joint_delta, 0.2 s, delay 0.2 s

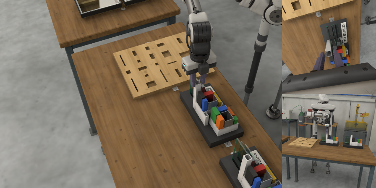R joints 45 109 -83 109 110 -90 -17, 683 104 162, 1 0 -100, -99 12 -1, 28. Torso joints 627. Base. Camera 1192 811 1071, -25 -62 -74, -89 45 -8

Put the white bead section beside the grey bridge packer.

R538511604512550420513540 T501
